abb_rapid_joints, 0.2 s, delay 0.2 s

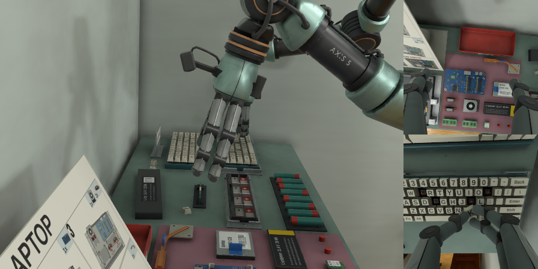R joints -3 48 78 49 -79 81, 390 -546 872, 0 0 -100, 0 -100 0, 3, tips 0 -12 145, 12 11 147, -12 5 145. L joints 17 0 109 0 -107 90, 541 237 1038, 31 0 -95, 0 -100 0, 126, tips 0 75 145, 12 -74 147, -12 -74 147. Torso joints 853. Base. Camera 577 953 1255, -4 -97 -26, -100 3 5
T_ROB_R: MoveAbsJ [-2.9,48.0,78.1,49.1,-79.0,81.3], vmax, fine, tool0;
T_ROB_R: g_MoveTo 2.7;
T_ROB_R: Set_thumb [0.0,-11.8,145.4];
T_ROB_R: Set_index [11.5,11.4,147.2];
T_ROB_R: Set_middle [-11.5,4.6,144.7];
T_ROB_L: MoveAbsJ [16.7,-0.1,108.6,-0.3,-107.0,89.9], vmax, fine, tool0;
T_ROB_L: g_MoveTo 126.1;
T_ROB_L: Set_thumb [0.0,75.1,145.4];
T_ROB_L: Set_index [11.5,-74.1,146.5];
T_ROB_L: Set_middle [-11.5,-74.1,146.5];
Set_torso [853.1];
Set_base [0.0,0.0,0.0];

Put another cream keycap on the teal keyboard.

T_ROB_R: MoveAbsJ [-0.7,46.3,76.9,46.7,-79.8,99.4], vmax, fine, tool0;
T_ROB_R: g_MoveTo 0.0;
T_ROB_R: Set_thumb [0.0,-7.3,143.9];
T_ROB_R: Set_index [11.5,2.4,144.2];
T_ROB_R: Set_middle [-11.5,4.7,144.6];
T_ROB_L: MoveAbsJ [16.6,-0.1,108.7,-0.3,-107.1,89.9], vmax, fine, tool0;
Set_base [-0.1,0.0,0.0];
